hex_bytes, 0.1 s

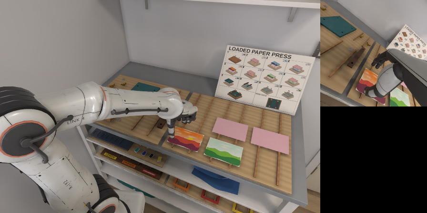R 47 663 616, 0 100 2, 44 -2 90, 88, tips 21 12 177, 34 121 178, 9 121 178, -14 57 94, -30 55 85. Base. Camera 742, -3 66 75, 100 5 0

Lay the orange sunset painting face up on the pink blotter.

7587F781D8008008005A5800800800800800800800800800800800800800800800800800800
